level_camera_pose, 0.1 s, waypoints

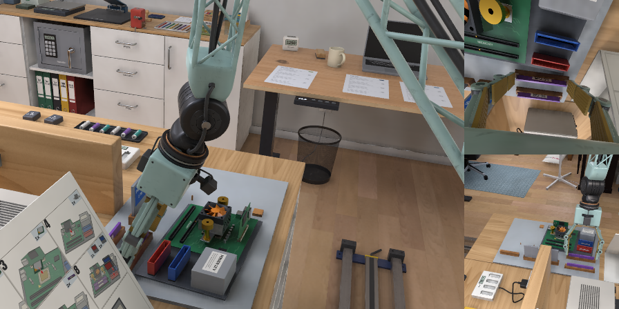R -150 632 827, -36 93 9, -24 0 -97, 134. Base. Camera 682, 3 45 89, 100 -7 0
R462658457464593509476500403134 B500500500

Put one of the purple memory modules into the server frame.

R462658457463593509476500403106
